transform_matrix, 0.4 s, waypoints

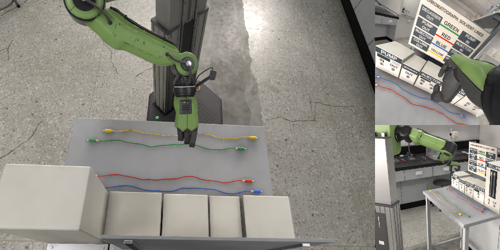R 402 -446 253, 27 -10 -96, 68 -68 26, 14, tips 17 27 106, 17 68 108, 6 43 74, -10 40 66. Base. Camera 601 -743 1008, -28 37 -88, 69 72 9
matrix: 0.680 0.682 0.270 0.402 0.724 -0.683 -0.095 -0.446 0.119 0.260 -0.958 0.253; gripper: 0.014; thumb: 0.017 0.027 0.106; index: 0.017 0.068 0.108; middle: 0.006 0.043 0.074; ring: -0.010 0.040 0.066
base: 0.000 0.000 0.000

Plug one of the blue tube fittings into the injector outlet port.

matrix: 0.681 0.671 0.291 0.406 0.716 -0.693 -0.078 -0.445 0.150 0.262 -0.953 0.158
